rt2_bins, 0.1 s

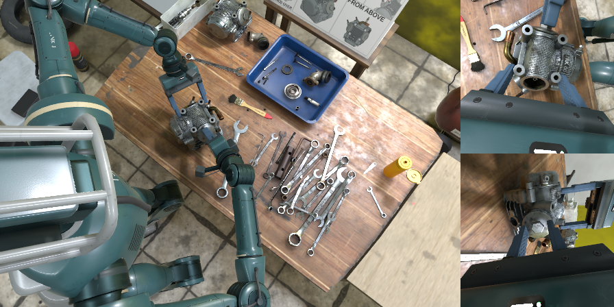R 356 199 91, -20 81 -55, -22 51 83, 37. L 331 311 100, 12 -55 -83, -97 -23 1, 82. Base. Camera 290 -184 1098, 11 30 -95, 96 -29 2

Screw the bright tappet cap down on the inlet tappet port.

0 128 128 128 135 92 151 170 128 128 128 128 128 128 93 128 128 128
